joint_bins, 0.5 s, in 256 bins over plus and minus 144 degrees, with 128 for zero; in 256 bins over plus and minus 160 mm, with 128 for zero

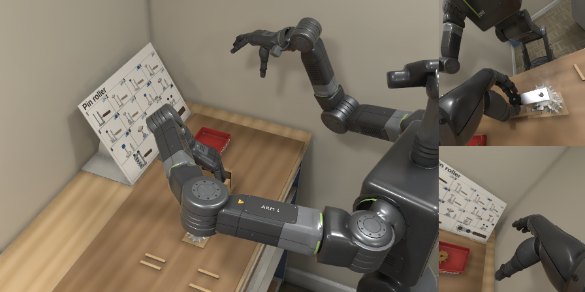R joints 67 13 -17 100 14 -102 19, 597 -183 331, 38 -1 -92, 92 0 38, 96, tips 15 -12 123, 21 106 124, 4 106 125, -13 107 122, -28 104 102. L joints 98 31 -96 66 131 -104 -109, 471 174 156, 0 0 -100, 85 53 0, 23, tips 14 -27 124, 24 -66 125, 6 -65 125, -10 -43 56, -22 -42 51. Torso joints 317. Base. Camera -148 914 1100, 47 -61 -64, -78 -62 1

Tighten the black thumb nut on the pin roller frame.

128 128 128 128 128 128 128 255 128 128 128 128 128 128 128 128 128 128 128 128 128 128 128 130 142 126 145 127 155 163 88 129 133 128 128 125 128 128 124 128 128 129 133 128 129 131 130 128 128 128
